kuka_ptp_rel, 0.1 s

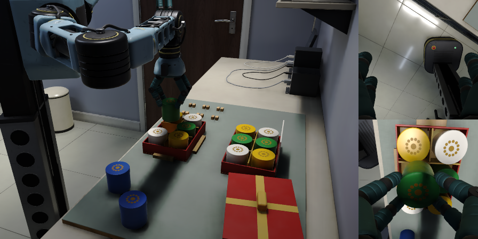R joints 83 66 -80 131 89 -94 91, 367 -212 136, 1 0 -100, 89 -45 1, 38, tips 19 -27 130, 19 27 131, -19 26 131, -19 -26 131. L joints 148 62 -126 107 118 -99 129, 413 298 306, 0 0 -100, 0 -100 0, 112, tips 19 66 131, 19 -66 131, -19 -66 131, -19 66 131. Torso joints 700. Base. Camera 256 -1043 475, 15 89 -43, 99 -16 0

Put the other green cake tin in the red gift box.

R: PTP_REL {A1 -0.73, A2 0.75, A3 -0.03, A4 0.73, A5 -0.56, A6 0.59, A7 0.39}
R: GRIP(22.8)
L: PTP_REL {A1 -0.03, A2 0.03, A3 -0.03, A4 0.06, A5 -0.04, A6 0.06, A7 0.02}
